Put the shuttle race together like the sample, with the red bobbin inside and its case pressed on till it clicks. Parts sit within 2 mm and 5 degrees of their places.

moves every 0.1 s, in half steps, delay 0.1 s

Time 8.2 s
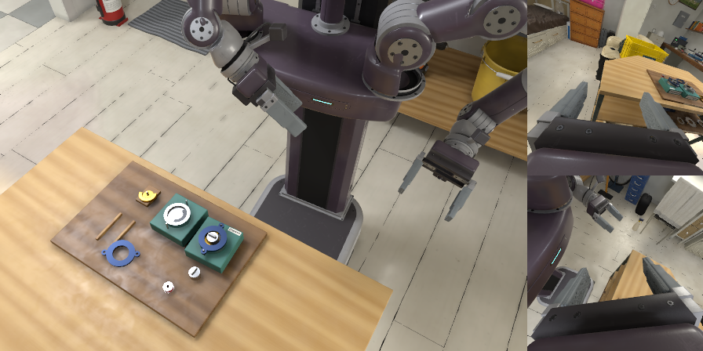C552 R514651396570566474500464407094e478558452 L579692375442524422419488557094e637615415

L498506500
hold
hold
hold
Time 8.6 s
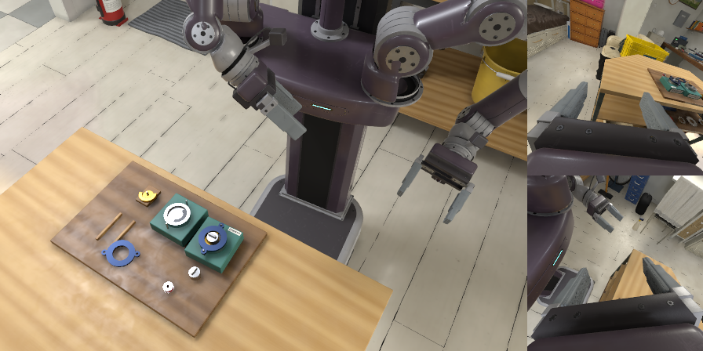C552 R514652397570566474500464407094e478559453 L579693375442524422419488557094e637615415

hold
R486504502502504500500
R472510502504508501500
R448522502508516501500
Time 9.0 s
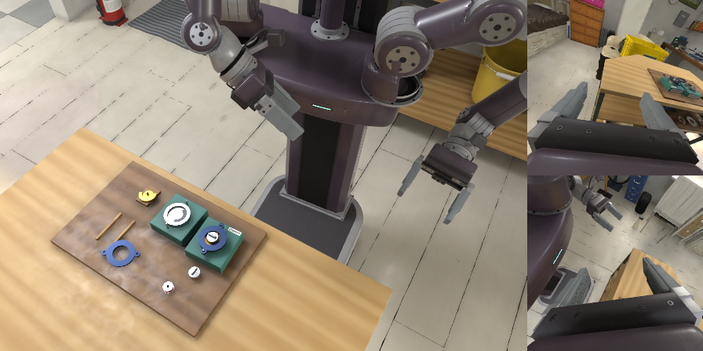C552 R511653397569567473498465406094e477559453 L579693375442524422419488557094e637615415

R428532503510522502468
R412540504512528502500
R403544503514530502500
R401548503514532502500
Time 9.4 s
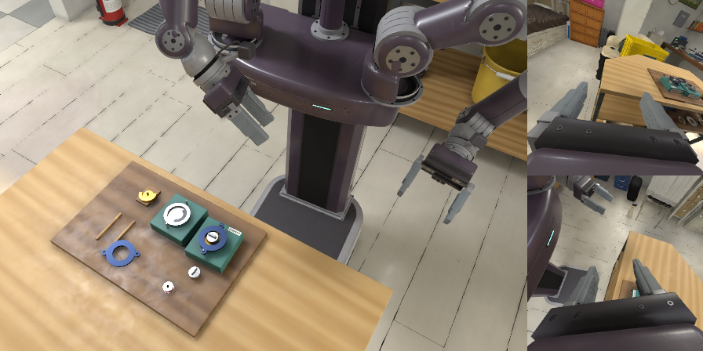C552 R493661397563570467480474406062e470562449 L579693375442524422419488557094e637615415

R401552503515532504500
R402554505515530504500
R402556505514530502500
R403558503514532502500
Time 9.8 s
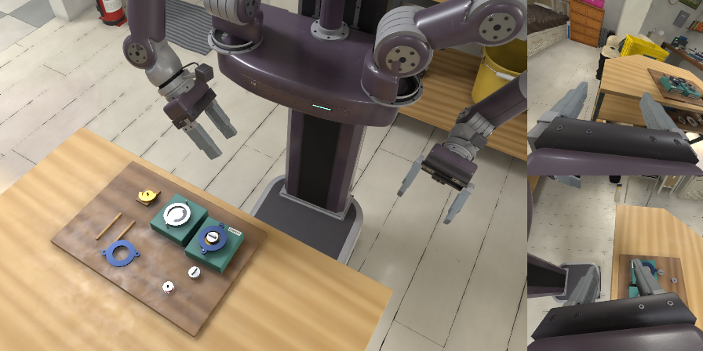C552 R473672398555574461459483410062e458567444 L579693375442524422419488557094e637615415

R405560503514532502500
R408562504514530500500
R410564504512530500500
R412566504512530502500
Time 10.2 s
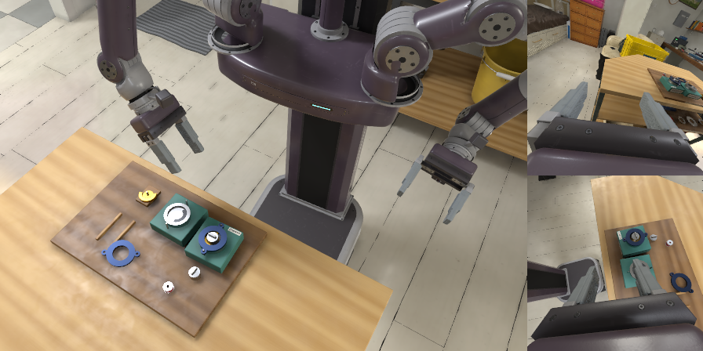C552 R453686399547578458440493420062e444576440 L578693375442524422419488557094e637615415

R412566504512530502500
R417562503510526500500
R428554503508524501500
R448538504506518501500
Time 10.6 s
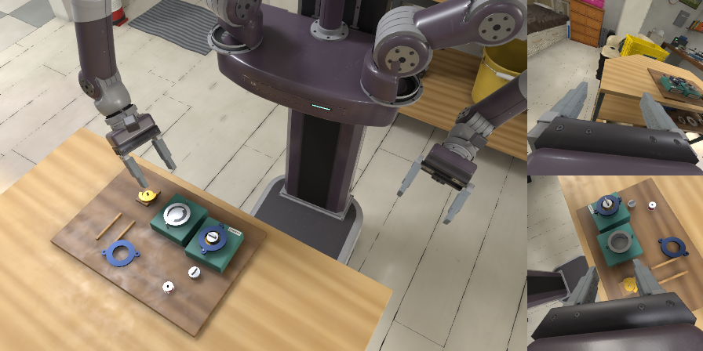C552 R436699400539581456426499433062e432587439 L578693375442524422419488557094e637615415

R468524503504512501500
R484510500
hold
hold
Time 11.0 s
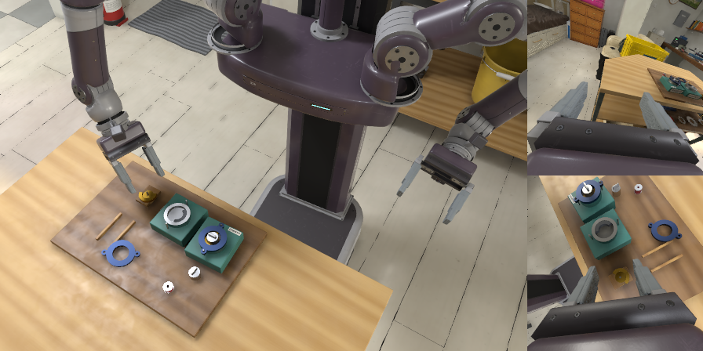C552 R431702400536582455422500437062e429590439 L578693375442524422419488557094e637615415

hold
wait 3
R498502500500506498500
R498502500497512496500
R496504501493522497500
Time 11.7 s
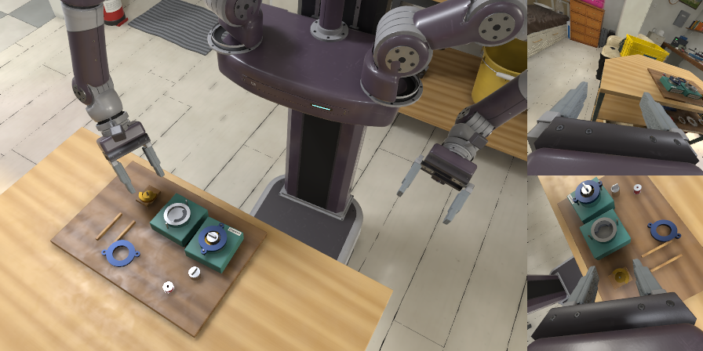C552 R431702400535581454420500440062e429590439 L578693375442524422419488557094e637615415

R494506501489532496500 L500498502
R494510501487540492500
R492512499487546492500
R492512499487544496500
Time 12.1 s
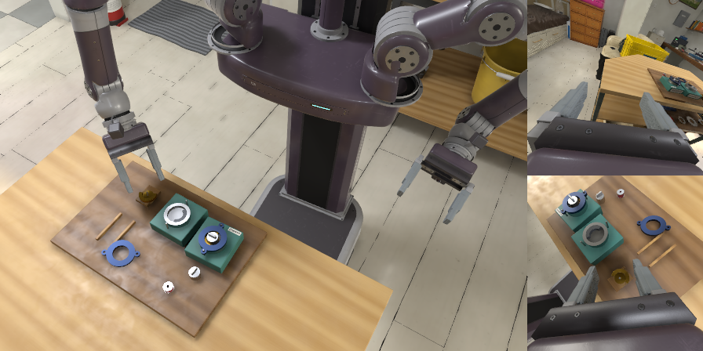C552 R430704399526576440408500461062e427594442 L579693375442524422419488557094e637615415

R492510501488538498500e495520505
R494506503492528499500e494516501
R496504503494518499500
hold
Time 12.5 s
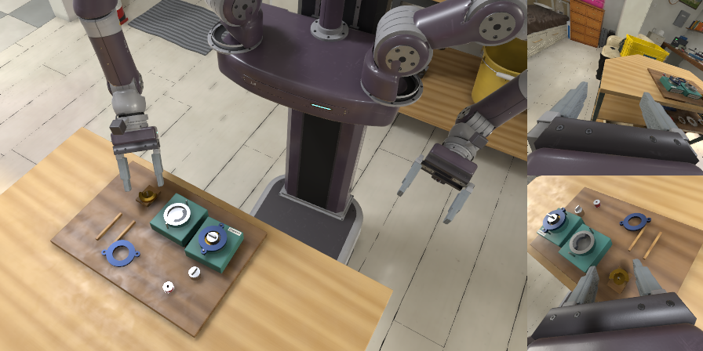C552 R429706399510570430401500485062e427597443 L579693375442524422419488557094e637615415

hold
hold
hold
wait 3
R500508500500500500460
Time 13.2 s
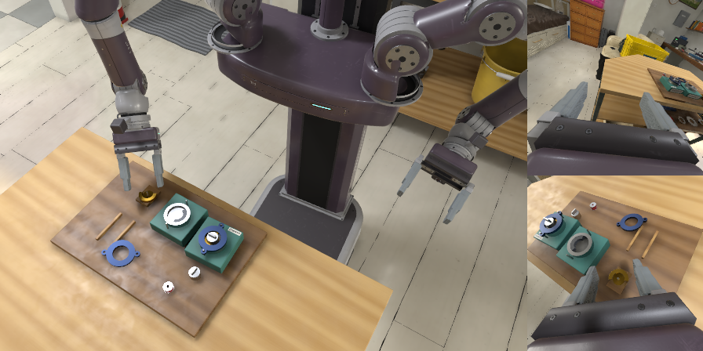C552 R429706399509569429401500487062e426597443 L579693375442524422419488557094e637615415

R498516500500498500460
R498522500500498500466
R498524500
R500518500
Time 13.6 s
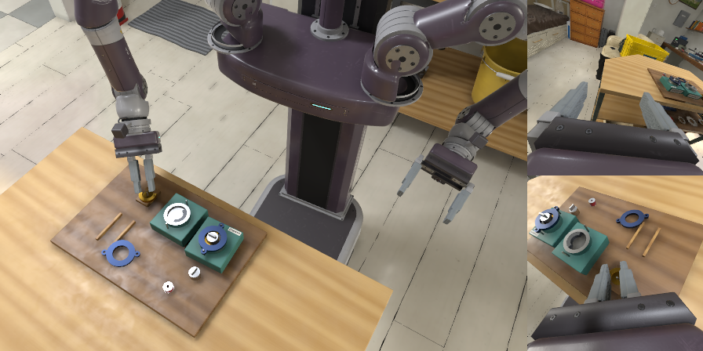C552 R428711399510569429401500486020e425602442 L578693375442524422419488557094e637615415

R500510500
R500504502
R500502502
hold
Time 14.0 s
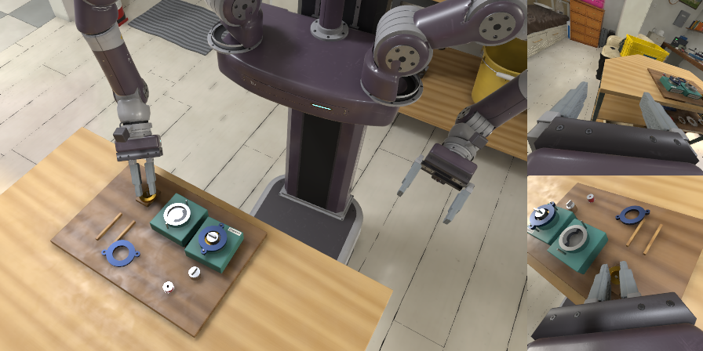C552 R429712399510569429401500486020e424603442 L579693375442524422419488557094e637615415

hold
R500498500500498500480
hold
hold
R498500502
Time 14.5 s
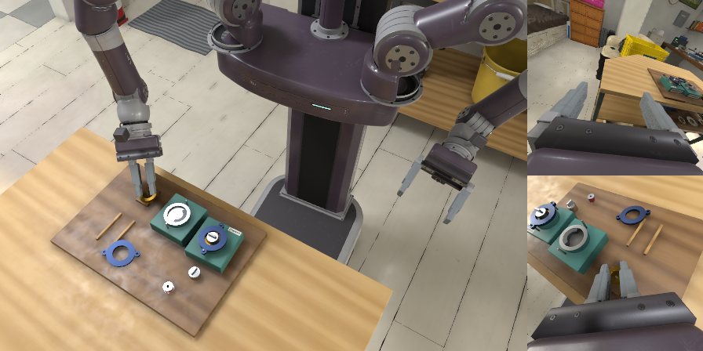C552 R429712399510570429401500486020e424603441 L579693375442524422419488557094e637615415

hold
hold
hold
hold
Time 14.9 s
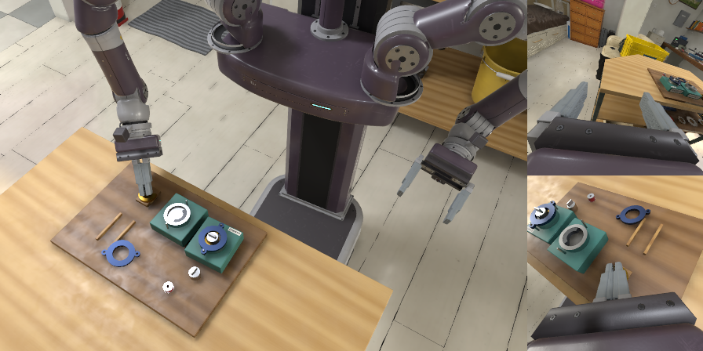C552 R428712399510570429401500486004e424603442 L579693375442524422419488557094e637615415

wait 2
R500494500502502500500
R502488498502504500500
R503484495506512501500
R505482493512522500500
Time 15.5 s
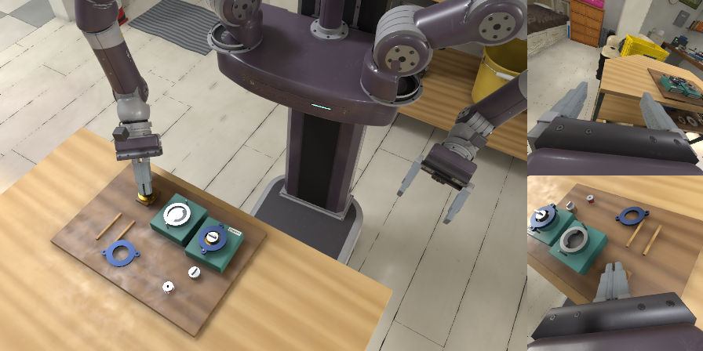C552 R429710398507571430400500490004e427600440 L578693375442524422419488557094e637615415

R509482491520532499500
R510484488524540498500
R512486486526544498500
R512488486524544496500
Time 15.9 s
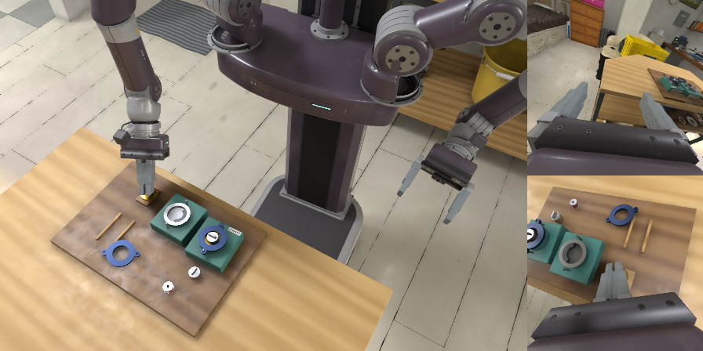C552 R431707396490582443402501518004e440591433 L579693375442524422419488557094e637615415

R509490491515534496500
R505492495510524496500
R501494496508518497500
R501496496508516497500
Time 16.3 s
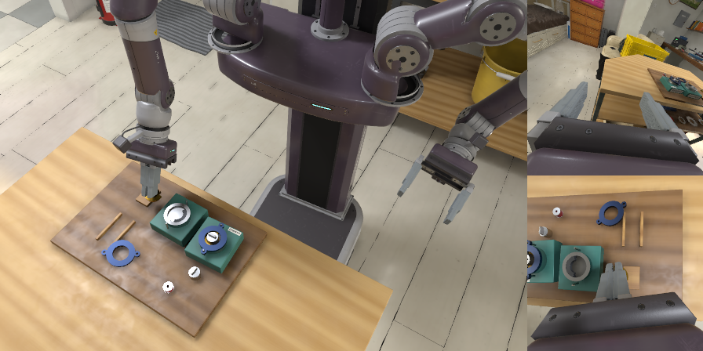C552 R432706394482587454408502538004e449587430 L579693375442524422419488557094e637615415

R501496496506516497500
R504496499508520499500
R510494496510526496500
R512492496509534495500e561546565 Le502500500
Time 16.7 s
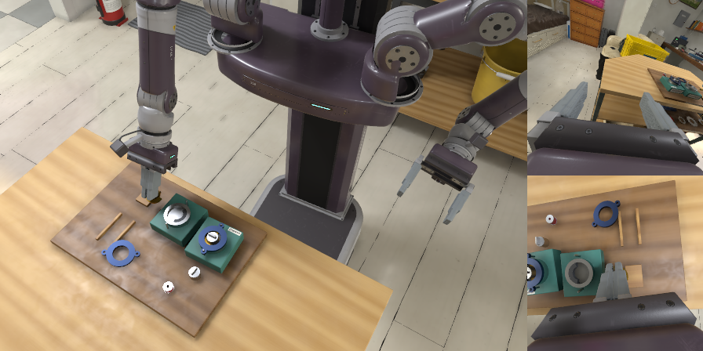C552 R434705392478590461414502552004e464594446 L579693375442524422419488557094e637615415

R509490495509540495500
R506490489509548495500e519506493
R510488486505552495500e512496476
R512492488501554496500e512498474
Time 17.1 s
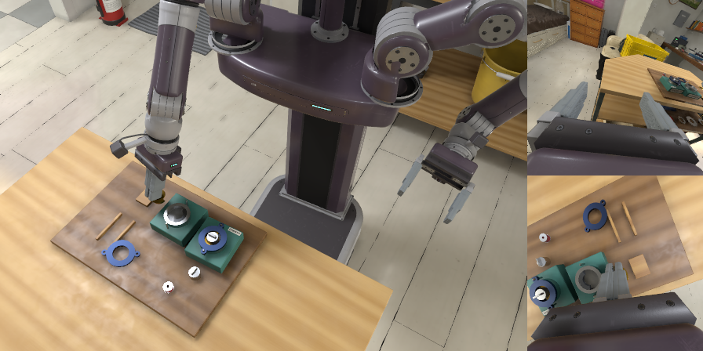C552 R436702390472593475437501577004e470597447 L579693375442524422419488557094e638615415

R515494492498554500500e513504478
R515494492496554503500e514506474
R515496490497552505500e515506469
R515498490495552509500e517508465
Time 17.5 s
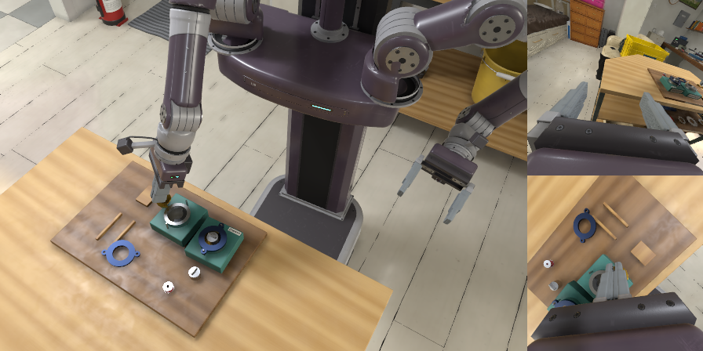C552 R440701388463592487472502596004e473598442 L579693376442524422419488557094e637615415

R515498490496552513500e518510461
R517498491496552515500e520516458
R517498491497550517500e520524462 Le502500500
R515498492499544516500e519530465 Le504500499
